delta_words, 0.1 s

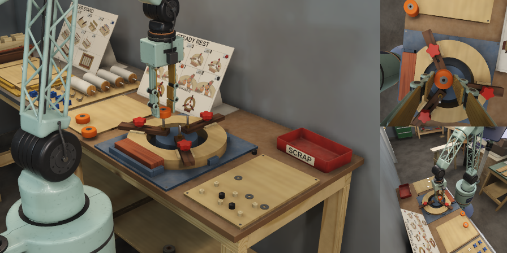R -94 692 1610, -1 100 1, 74 0 67, 52. Camera 827, 0 43 90, 100 1 0

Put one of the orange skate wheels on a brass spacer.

R left 1 down 3 away 1 tipright 1 close 8
